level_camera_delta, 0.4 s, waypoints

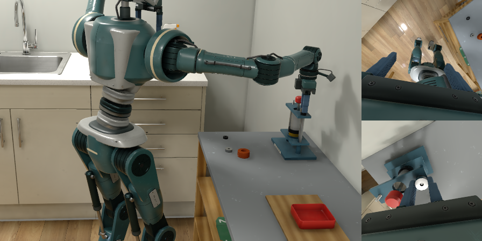R 498 600 1755, 0 100 -1, -8 -1 -100, 27. L -120 356 1991, 0 100 0, 72 0 -69, 110. Base. Camera 1626, 1 36 93, 100 -4 0

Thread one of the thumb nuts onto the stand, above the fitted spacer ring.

R499503500501610499473 L501500500 B500500500
